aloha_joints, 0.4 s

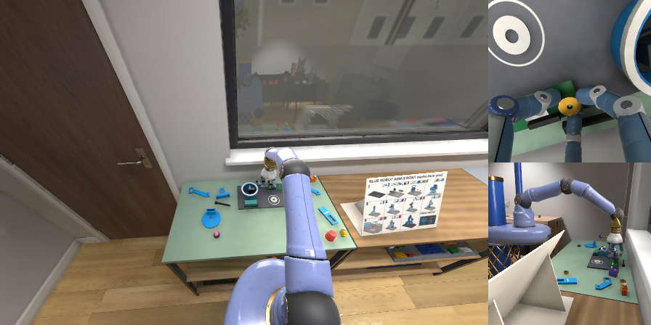R joints 9 68 10 57 -10 55 -38, 674 -48 843, 1 1 -100, 79 61 2, 23, tips 0 -20 145, 17 7 146, -14 15 146. Torso joints 591. Base. Camera 24 145 1623, 74 -6 -66, -8 -100 0
[0.164, 1.182, 0.172, 0.995, -0.179, 0.964, -0.659, 0.16, 0.000, -0.020, 0.145, 0.017, 0.007, 0.146, -0.014, 0.015, 0.146, 0.591, 0.000, 0.000, 0.000]

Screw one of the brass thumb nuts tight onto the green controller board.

[0.166, 1.171, 0.176, 0.999, -0.182, 0.972, -0.674, 0.19, 0.000, -0.022, 0.145, 0.017, 0.007, 0.145, -0.018, 0.016, 0.146, 0.591, 0.000, 0.000, 0.000]
